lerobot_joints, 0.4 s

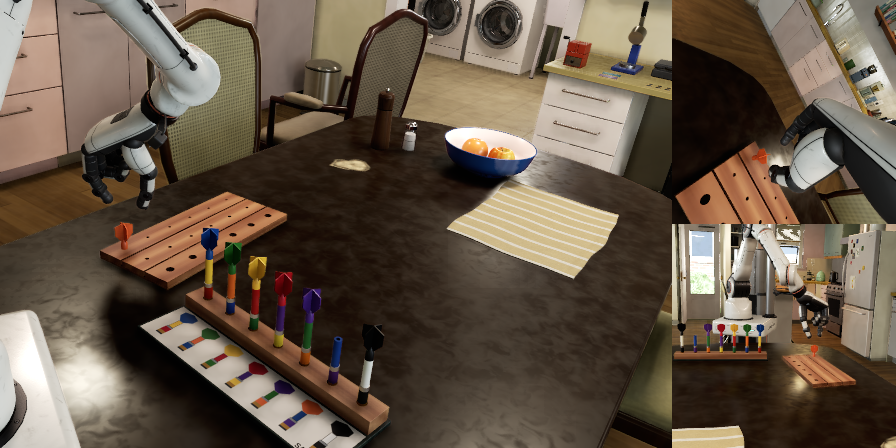R joints -41 24 104 30 67 -153, 380 467 126, 16 19 -97, -78 62 -1, 26, tips 22 34 177, 22 100 178, 9 62 105, -14 57 94, -30 55 85. Torso joints 460. Camera 102 -638 659, 50 74 -45, 85 -51 11
{"j1.pos": -41.4, "j2.pos": 24.2, "j3.pos": 103.8, "j4.pos": 30.0, "j5.pos": 66.6, "j6.pos": -152.6, "grip.pos": 19, "thumb_x.pos": 21.5, "thumb_y.pos": 33.6, "thumb_z.pos": 176.7, "index_x.pos": 21.7, "index_y.pos": 99.8, "index_z.pos": 178.2, "middle_x.pos": 9.0, "middle_y.pos": 61.5, "middle_z.pos": 105.3, "ring_x.pos": -14.3, "ring_y.pos": 57.0, "ring_z.pos": 93.8, "little_x.pos": -30.4, "little_y.pos": 55.1, "little_z.pos": 84.6, "t1.pos": 460.3}

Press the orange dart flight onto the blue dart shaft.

{"j1.pos": -41.6, "j2.pos": 26.0, "j3.pos": 104.2, "j4.pos": 32.2, "j5.pos": 64.7, "j6.pos": -154.8, "grip.pos": 19, "thumb_x.pos": 21.7, "thumb_y.pos": 33.3, "thumb_z.pos": 176.9, "index_x.pos": 21.6, "index_y.pos": 99.3, "index_z.pos": 178.1, "middle_x.pos": 8.8, "middle_y.pos": 61.9, "middle_z.pos": 105.2, "ring_x.pos": -14.4, "ring_y.pos": 56.9, "ring_z.pos": 93.9, "little_x.pos": -30.0, "little_y.pos": 55.1, "little_z.pos": 84.5, "t1.pos": 460.4}
